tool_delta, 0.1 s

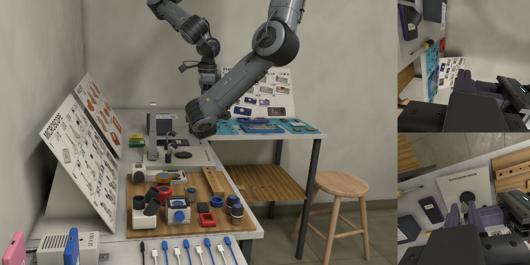R 38 300 1254, 0 100 0, 8 0 -100, 19. L 6 315 1243, -12 0 99, 0 -100 0, 0. Base. Camera 515, 2 31 95, 100 -5 0

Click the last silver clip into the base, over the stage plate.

R500500507500500500500 L500500500500500500501 B500500500
